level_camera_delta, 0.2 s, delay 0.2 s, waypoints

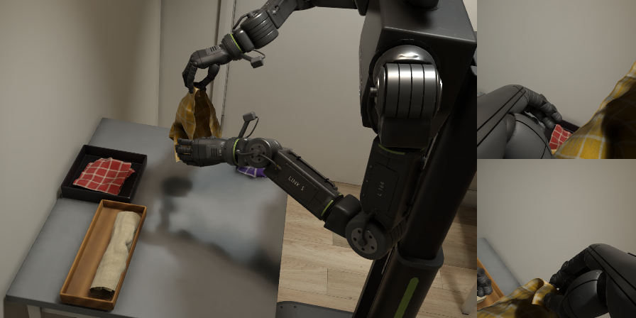R -21 759 1182, -26 96 -11, -94 -28 -20, 0, tips 14 38 102, 18 49 106, 3 48 105, -11 42 103, -23 44 92. L -18 868 1120, -40 46 79, 91 6 42, 47, tips 12 -10 105, 18 -69 105, 4 -69 105, -11 -69 102, -23 -71 92. Base. Camera 1111, 7 63 77, 99 -11 0

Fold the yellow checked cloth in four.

R500500499500501500500t501513494i499488496m501494497r500501500l500500500 L489516527499500500498t500499500i500501500m500502500r500500500l500501500 B499500500
